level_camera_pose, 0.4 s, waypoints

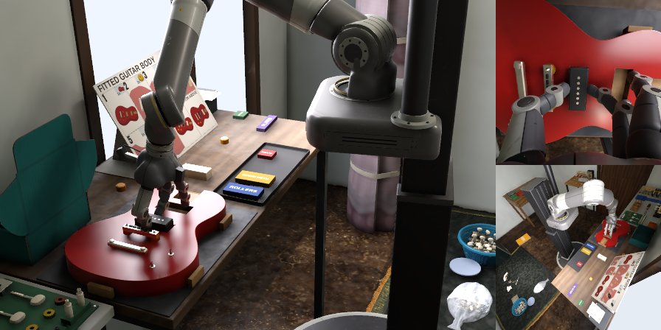R -242 782 1318, -18 98 9, 42 -1 91, 29, tips 0 -28 175, 30 94 176, 0 25 177, -30 98 175. Base. Camera 855, -1 45 89, 100 3 0
R439695579482598509542499591029t500500500i500500500m500500500r500500500 B500500500

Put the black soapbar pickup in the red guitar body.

R439695579482598509542499591031t500498500m500502500
